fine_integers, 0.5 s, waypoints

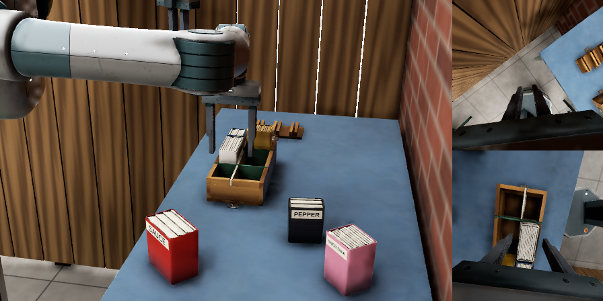R 562 -28 75, 0 0 -100, -96 28 0, 81. L 450 451 208, 0 0 -100, 72 -69 0, 26. Base. Camera 444 -1302 627, 8 91 -40, 100 -8 0
56240,-2789,7453,-18863,25111,-37,8140,44951,45131,20778,28858,12380,-35,2618,0,0,0

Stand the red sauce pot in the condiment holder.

53946,-9072,12067,-20333,23927,-31,8140,44948,45152,20774,28861,12382,-32,2618,-4,3,6
